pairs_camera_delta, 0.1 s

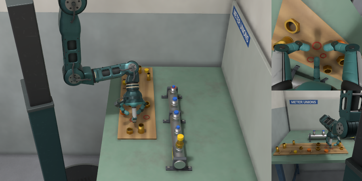R -14 127 1687, 0 80 60, -12 -59 80, 41, tips 0 -29 136, 25 14 136, -25 14 136. Base. Camera 1960, 0 -80 -60

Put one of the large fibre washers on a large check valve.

position x=+0 y=+3 z=+2 grip=+1 thumb thumb_x=+0 thumb_y=+0 thumb_z=+0 index index_x=+0 index_y=+0 index_z=+0 middle middle_x=+0 middle_y=+0 middle_z=+0 | base forward=+0 left=+0 turn_left=+0.0
